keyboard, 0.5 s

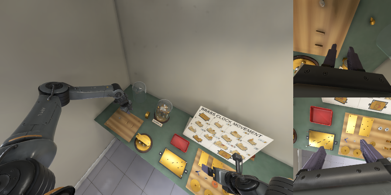R 341 619 -4, 6 97 25, 97 0 -22, 94. L -146 768 412, 15 99 5, 41 -11 91, 31. Base. Camera 879, 0 81 59, 100 0 0

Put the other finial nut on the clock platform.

L> a21 f47 w108 k5 q35 l6
